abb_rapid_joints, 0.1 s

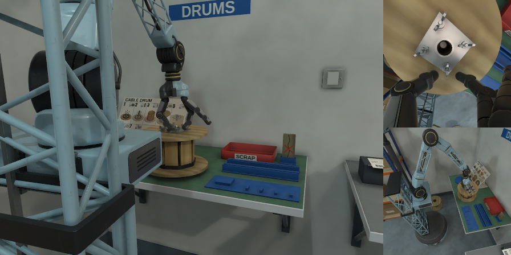R joints -24 26 -25 120 14 34 57, 623 15 1023, 5 -4 -100, 38 -92 6, 38, tips 0 -32 176, 30 122 159, 0 29 178, -30 122 159. Torso joints 565. Base. Camera -392 -372 1231, 93 30 -20, 30 -95 -1
MoveAbsJ [-23.7,25.7,-25.0,119.9,14.2,34.3,57.2], vmax, fine, tool0;
g_MoveTo 37.7;
Set_thumb [0.0,-31.7,175.8];
Set_index [30.3,122.2,159.2];
Set_middle [0.0,29.4,178.0];
Set_ring [-30.3,121.7,159.3];
Set_torso [565.1];
Set_base [0.0,0.0,0.0];

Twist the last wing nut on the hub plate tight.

MoveAbsJ [-24.6,25.7,-25.7,120.0,13.3,34.3,58.1], vmax, fine, tool0;
g_MoveTo 39.6;
Set_thumb [0.0,-32.9,175.7];
Set_index [30.3,123.8,158.1];
Set_middle [0.0,30.3,178.0];
Set_ring [-30.3,123.8,157.9];
Set_base [0.1,0.0,0.0];
